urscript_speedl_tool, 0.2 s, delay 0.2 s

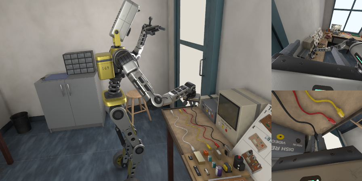R 376 606 1141, 27 86 44, -85 0 52, 12. L 166 78 1422, 36 12 -92, -93 16 -34, 110. Base. Camera 666, -3 37 93, 100 9 0

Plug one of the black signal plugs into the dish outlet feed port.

speedl(in_tool([-0.021, 0.029, 0.011, 0.35, 0.02, 0.57]), a=5) # right
rq_move(255) # right
speedl(in_tool([0.000, 0.000, 0.000, 0.00, 0.00, 0.00]), a=5) # left
rq_move(0) # left
set_base([0.000, 0.000, 0.00])
